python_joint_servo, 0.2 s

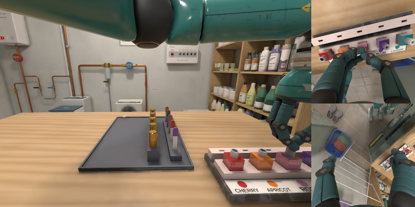R joints 156 -14 116 111 50 98 27, 328 -270 376, 0 0 -100, 0 100 0, 126, tips 0 -75 146, 12 74 147, -12 74 147. L joints 91 29 -69 65 -94 90 -5, 551 41 94, 1 -1 -100, 52 -85 1, 0, tips 0 3 143, 12 -4 146, -12 -4 146. Torso joints 483. Base. Head 45 14. Camera 173 66 239, 68 69 -25, 71 -70 0
right.servo_j([2.715, -0.236, 2.026, 1.944, 0.869, 1.715, 0.464])
right.gripper.move(0.126)
right.move_thumb(0.000, -0.075, 0.146)
right.move_index(0.012, 0.074, 0.147)
right.move_middle(-0.012, 0.074, 0.147)
left.servo_j([1.590, 0.498, -1.207, 1.126, -1.649, 1.572, -0.082])
left.gripper.move(0.000)
left.move_thumb(0.000, 0.003, 0.143)
left.move_index(0.012, -0.004, 0.146)
left.move_middle(-0.012, -0.004, 0.146)
torso.move(0.483)
base.move(0.000, 0.000, 0.000)
head.move(0.792, 0.250)

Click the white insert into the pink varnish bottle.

right.servo_j([2.722, -0.235, 2.021, 1.942, 0.867, 1.719, 0.464])
left.servo_j([1.588, 0.499, -1.212, 1.128, -1.650, 1.574, -0.082])
left.move_thumb(0.000, -0.002, 0.141)
left.move_index(0.012, 0.002, 0.143)
left.move_middle(-0.012, 0.002, 0.143)
torso.move(0.481)
head.move(0.790, 0.250)
